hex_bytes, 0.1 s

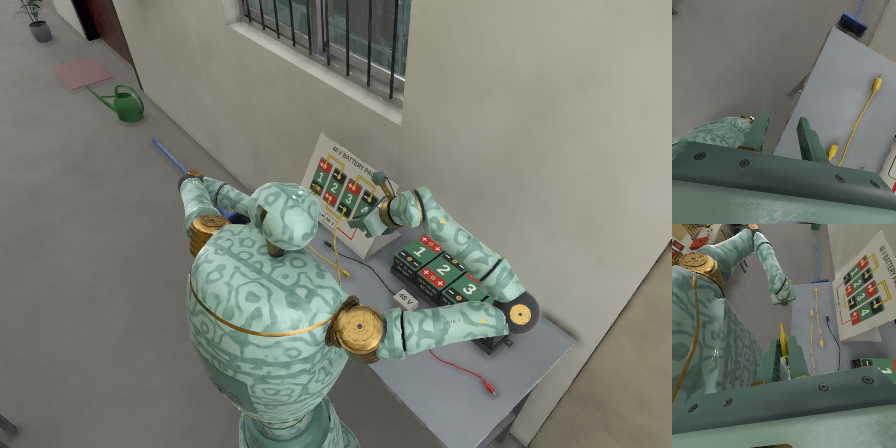R 28 805 825, -61 64 47, 62 1 79, 13. L -274 1155 1062, -33 91 26, 61 -1 80, 39. Base. Camera 1265, -2 70 71, 100 3 0

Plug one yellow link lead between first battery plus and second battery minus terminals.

800800800800800800FFF800800800800800800A5384E94C77E
